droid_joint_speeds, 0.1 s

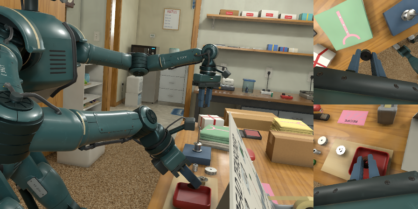R joints 57 58 -77 116 -148 52 56, 521 -201 63, 68 20 -71, 27 -96 -1, 13. L joints 78 29 -54 55 -117 107 143, 606 291 169, 0 0 -100, -83 -56 0, 26. Torso joints 333. Base. Camera 409 -873 380, 1 98 -19, 100 1 9

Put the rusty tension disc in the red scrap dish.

[-0.09, -0.04, -0.01, -0.06, -0.12, -0.06, 0.04, 1.00, 0.00, 0.00, 0.00, 0.00, 0.00, 0.00, 0.00, 0.89, -0.001, 0.000, 0.000, 0.00]
